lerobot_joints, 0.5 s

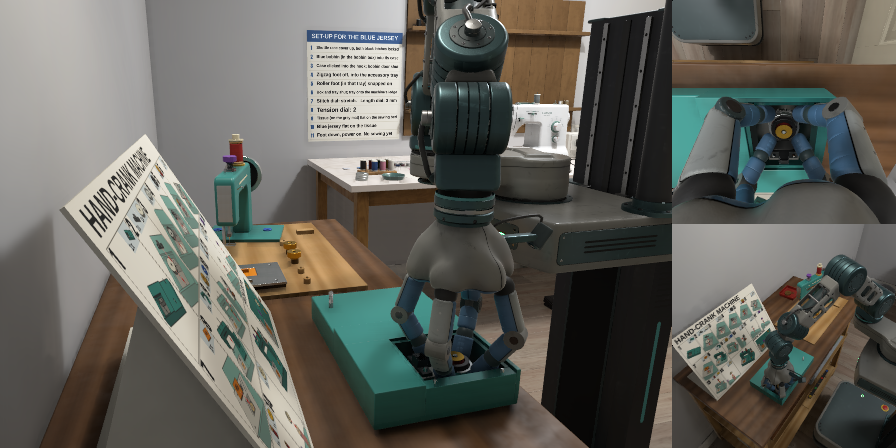R joints 15 -81 42 92 0 47 21, 394 356 33, 0 0 -100, 70 71 0, 37, tips 0 -28 156, 28 0 156, 0 28 157, -28 0 156. Torso joints 582. Base. Camera 657 812 324, -26 -93 -26, -96 27 0
{"j1.pos": 15.0, "j2.pos": -81.4, "j3.pos": 41.8, "j4.pos": 91.6, "j5.pos": -0.1, "j6.pos": 46.5, "j7.pos": 21.0, "grip.pos": 23, "thumb_x.pos": 0.0, "thumb_y.pos": -28.3, "thumb_z.pos": 156.2, "index_x.pos": 28.2, "index_y.pos": 0.0, "index_z.pos": 156.5, "middle_x.pos": 0.0, "middle_y.pos": 28.0, "middle_z.pos": 156.7, "ring_x.pos": -28.1, "ring_y.pos": 0.0, "ring_z.pos": 156.5, "t1.pos": 582.2, "forward.pos": 0.0, "left.pos": 0.0, "turn_left.pos": 0.0}

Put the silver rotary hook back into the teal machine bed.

{"j1.pos": 14.8, "j2.pos": -81.4, "j3.pos": 38.8, "j4.pos": 91.8, "j5.pos": 0.2, "j6.pos": 49.3, "j7.pos": 20.9, "grip.pos": 26, "thumb_x.pos": 0.0, "thumb_y.pos": -30.7, "thumb_z.pos": 156.6, "index_x.pos": 31.9, "index_y.pos": 0.0, "index_z.pos": 156.9, "middle_x.pos": 0.0, "middle_y.pos": 29.2, "middle_z.pos": 156.4, "ring_x.pos": -29.7, "ring_y.pos": 0.0, "ring_z.pos": 156.4, "t1.pos": 582.2, "forward.pos": 0.0, "left.pos": 0.0, "turn_left.pos": 0.0}
